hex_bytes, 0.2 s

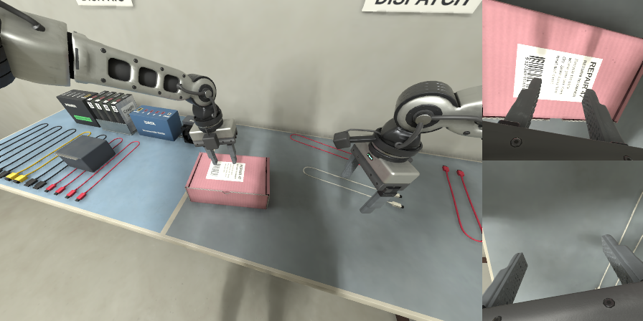R 270 332 238, 0 100 0, 0 0 100, 90. L -50 358 364, 20 98 -2, 97 -20 -11, 50. Base. Head 0 45. Camera 483, 0 71 71, 100 0 0

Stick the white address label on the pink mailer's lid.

8008008008008008002F87FE8F59189C380080988A800800800800800
